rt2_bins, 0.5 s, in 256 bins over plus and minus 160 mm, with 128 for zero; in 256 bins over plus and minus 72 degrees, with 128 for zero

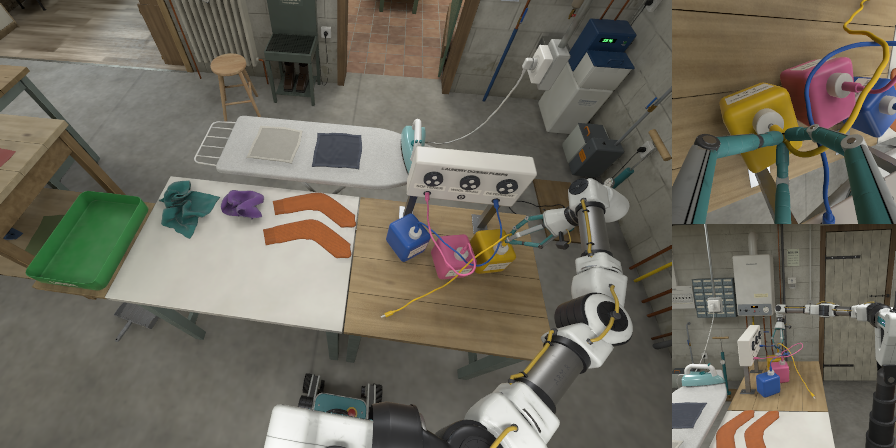R 659 -500 203, 8 42 -90, 54 74 40, 4, tips 0 -8 198, 9 2 199, -8 2 199. Base. Camera 48 -1 1151, 52 9 -85, 15 -99 -1

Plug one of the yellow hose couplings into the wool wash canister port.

0 127 127 125 128 128 128 255 128 128 128 128 128 128 128 128 128 128 128 128
